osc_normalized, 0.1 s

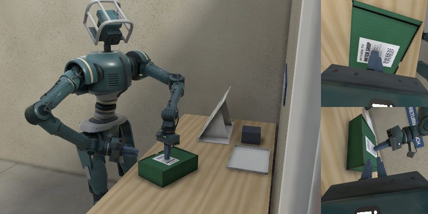R 366 -171 119, 73 65 -19, 25 0 97, 14. L 485 -77 96, 0 -8 -100, -99 13 -1, 0. Base. Camera 1322 -1225 768, -58 76 -28, 80 60 -1

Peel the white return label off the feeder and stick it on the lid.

[0.000, 0.000, 0.000, 0.000, 0.000, 0.000, 0.75, -0.031, 0.004, -0.024, 0.000, 0.000, 0.000, 0.99, 0.000, 0.000, 0.000]
